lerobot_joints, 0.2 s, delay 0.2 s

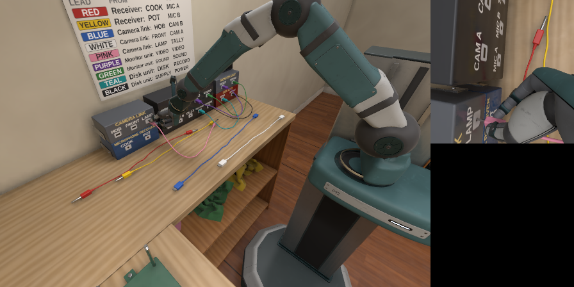R joints 75 42 93 9 142, 250 -675 111, 58 -73 -36, -51 1 -86, 1, tips 17 35 125, 16 57 125, 7 45 66. Torso joints 650. Base. Camera 600 -39 540, -59 -52 -62, -66 75 0
{"j1.pos": 75.0, "j2.pos": 41.9, "j3.pos": 92.8, "j4.pos": 8.5, "j5.pos": 141.8, "grip.pos": 1, "thumb_x.pos": 16.5, "thumb_y.pos": 34.7, "thumb_z.pos": 124.6, "index_x.pos": 15.9, "index_y.pos": 57.4, "index_z.pos": 125.4, "middle_x.pos": 6.8, "middle_y.pos": 44.6, "middle_z.pos": 65.8, "t1.pos": 650.0, "forward.pos": 0.0, "left.pos": 0.0, "turn_left.pos": 0.0}

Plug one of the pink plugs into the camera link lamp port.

{"j1.pos": 74.4, "j2.pos": 42.5, "j3.pos": 95.3, "j4.pos": 0.4, "j5.pos": 152.9, "grip.pos": 0, "thumb_x.pos": 17.3, "thumb_y.pos": 40.8, "thumb_z.pos": 122.8, "index_x.pos": 16.3, "index_y.pos": 51.0, "index_z.pos": 123.4, "middle_x.pos": 6.8, "middle_y.pos": 44.3, "middle_z.pos": 65.5, "t1.pos": 650.0, "forward.pos": 0.0, "left.pos": 0.0, "turn_left.pos": 0.0}
